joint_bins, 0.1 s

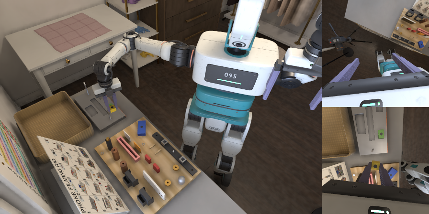R joints 110 114 -103 115 -95 98 -43, 250 -540 169, 0 1 -100, -70 71 0, 29. L joints 162 33 -117 90 147 -109 52, 325 183 536, 0 0 -100, 0 -100 0, 128. Torso joints 385. Base. Camera 915 -40 1052, -63 -22 -75, -32 95 -1

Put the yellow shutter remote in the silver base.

125 137 135 121 127 131 107 48 128 128 128 128 128 128 128 255 128 128 128 128
